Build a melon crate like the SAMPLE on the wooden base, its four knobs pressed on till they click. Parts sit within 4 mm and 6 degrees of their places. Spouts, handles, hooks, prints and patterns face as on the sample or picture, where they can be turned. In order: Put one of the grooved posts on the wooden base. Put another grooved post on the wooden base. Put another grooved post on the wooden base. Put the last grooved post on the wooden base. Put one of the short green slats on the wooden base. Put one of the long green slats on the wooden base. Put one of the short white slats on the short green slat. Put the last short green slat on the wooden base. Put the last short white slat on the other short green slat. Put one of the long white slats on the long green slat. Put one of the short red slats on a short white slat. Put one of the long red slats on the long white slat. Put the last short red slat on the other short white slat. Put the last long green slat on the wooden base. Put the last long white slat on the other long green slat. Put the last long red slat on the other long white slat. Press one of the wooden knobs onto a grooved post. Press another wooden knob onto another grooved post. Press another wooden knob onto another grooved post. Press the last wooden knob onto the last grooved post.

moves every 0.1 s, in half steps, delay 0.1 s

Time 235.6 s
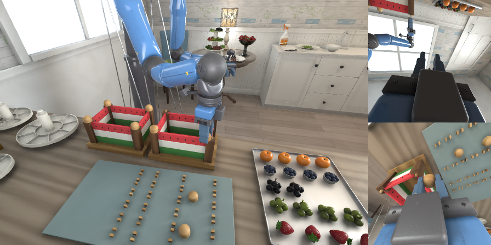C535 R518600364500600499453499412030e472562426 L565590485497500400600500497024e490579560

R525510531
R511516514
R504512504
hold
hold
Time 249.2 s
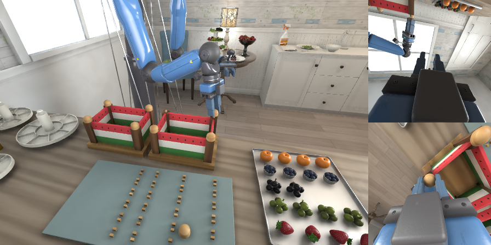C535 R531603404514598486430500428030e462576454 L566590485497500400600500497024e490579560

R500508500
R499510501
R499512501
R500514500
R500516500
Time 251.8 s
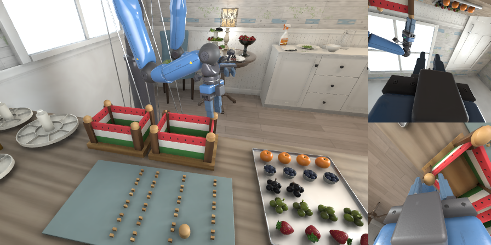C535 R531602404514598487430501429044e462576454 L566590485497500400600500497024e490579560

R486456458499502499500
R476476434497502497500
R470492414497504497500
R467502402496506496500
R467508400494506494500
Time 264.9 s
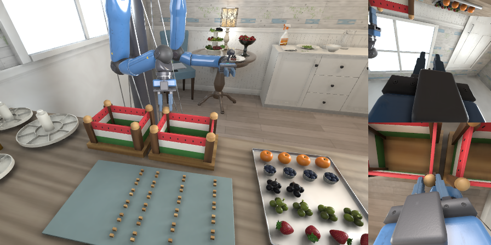C535 R480606417501592461400500499038e418576485 L566590485497500400600500497024e490579560

R500496500 L500500500500500500540
R500480500 L500500500500500500540
R501464496500500500540 L500500500500500500540
R503452483500500500540 L500500500500500500540
R503446469500500500536 L500500500500500500540
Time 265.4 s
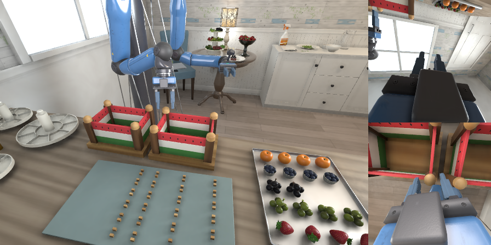C535 R480602417501592461400500499058e420576484 L565590485497500400600500497035e490579560

R503454466 L500500500500500500540
R503468469 L500500500500500500531
R501484482
R500494494
hold
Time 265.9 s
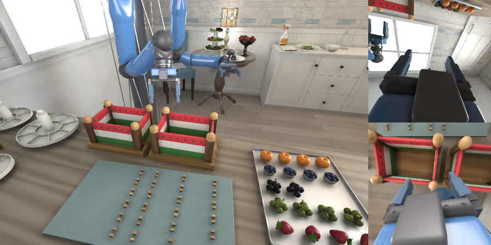C535 R481592409501592461400501499094e430579478 L566590485497500400600500497094e490579560

hold
hold
hold
hold
L500498500
R499490501e500488500 L500488500e503488500
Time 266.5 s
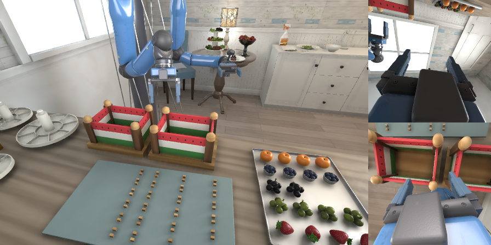C535 R481592409501592461400500499094e430579478 L566590485497500400600500497094e490579560

R499472501e500472500 L500474500e503472500
R500458500e501462499 L500460500e501462499
R500452500e504460496 L499452501e500460500
R500454500e504460496 L499452501e500460500
R500458500e501460499 L500458500e501460499
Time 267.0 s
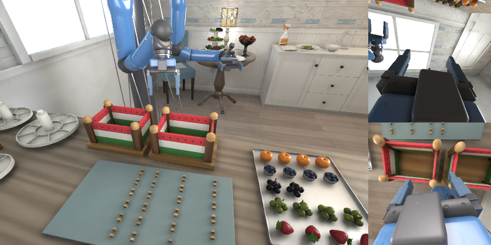C535 R481582409501592461400500499094e430572478 L566580485497500400600500497094e490572560

R500470500e496460504 L500470500e503460500
R500486500e494472506 L500486500e503474500
hold
hold
hold
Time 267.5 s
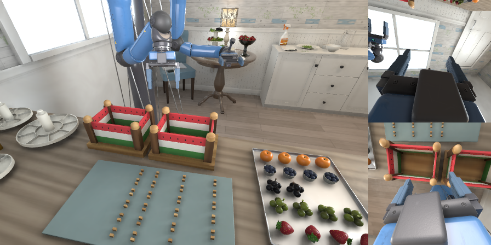C535 R481577409501592461400500499094e430564479 L566575485497500400600500497094e490564560

hold
hold
hold
hold
hold
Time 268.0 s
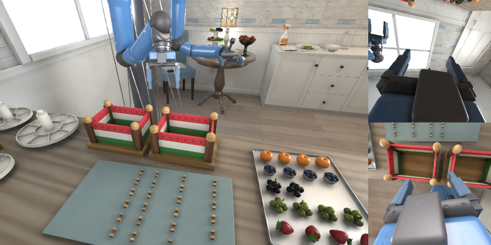C535 R481577409501592461400500499094e430564478 L566575485497500400600500497094e490564560

hold
hold
hold
hold
hold
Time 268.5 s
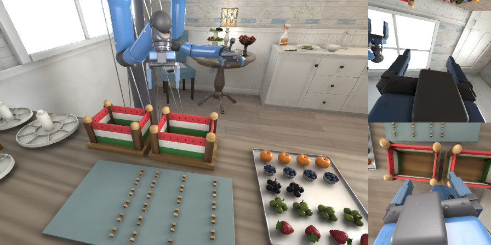C535 R481576409501592461400500499094e430564478 L566575485497500400600500497094e490564560

done
